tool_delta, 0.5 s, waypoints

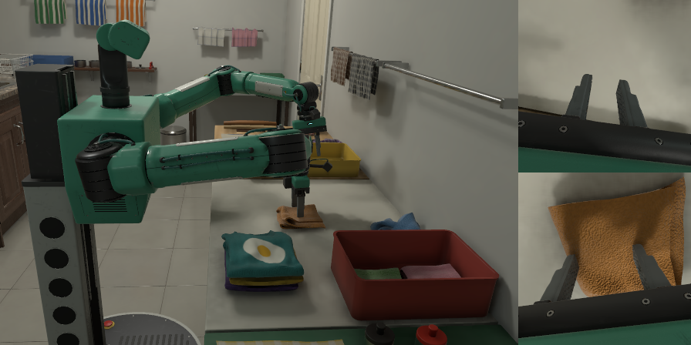R 143 578 1258, 5 100 2, 15 1 -99, 66. L 202 448 1437, 18 98 -12, -98 18 -2, 30. Base. Camera 610, 1 34 94, 100 -3 0

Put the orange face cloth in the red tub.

R500500507 L500500500 B500500500
